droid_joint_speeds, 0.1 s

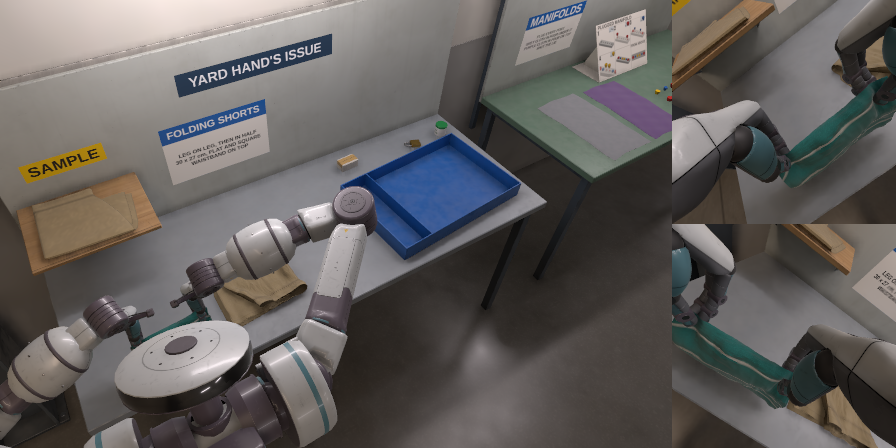R joints 141 50 -113 137 -110 71 -93, 540 -106 974, -23 2 -97, 97 6 -23, 0, tips 20 51 151, 27 70 154, 6 68 153. L joints 92 45 -59 135 61 -101 70, 549 84 974, -23 -1 -97, -97 13 23, 0, tips 20 -50 152, 25 -69 154, 6 -66 153. Torso joints 411. Base. Camera -400 28 2328, 57 -38 -73, -53 -85 2

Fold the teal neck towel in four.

[-0.10, -0.03, -0.02, -0.18, 0.01, -0.08, -0.12, 1.00, 0.000, 0.000, 0.000, 0.000, 0.000, 0.000, 0.000, 0.000, 0.000, -0.04, -0.04, -0.04, -0.17, -0.06, 0.09, -0.12, 1.00, 0.000, 0.000, 0.000, 0.000, 0.000, 0.000, 0.000, 0.000, 0.000, 0.000, 0.000, 0.000, 0.00]
